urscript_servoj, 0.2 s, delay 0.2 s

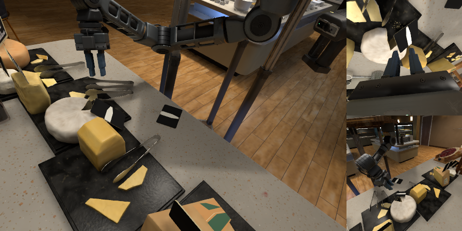R joints 118 60 -53 91 79 -112 -35, 433 -551 1049, 36 17 -92, 0 98 18, 25. Torso joints 386. Camera 1032 -375 1435, -73 14 -67, 3 98 17
servoj([2.0623, 1.0485, -0.9294, 1.5855, 1.3845, -1.9609, -0.6054])
rq_move(187)
set_torso([0.386])

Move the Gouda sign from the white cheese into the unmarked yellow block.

servoj([2.0917, 1.0096, -0.9432, 1.2671, 1.7089, -1.9201, -0.5079])
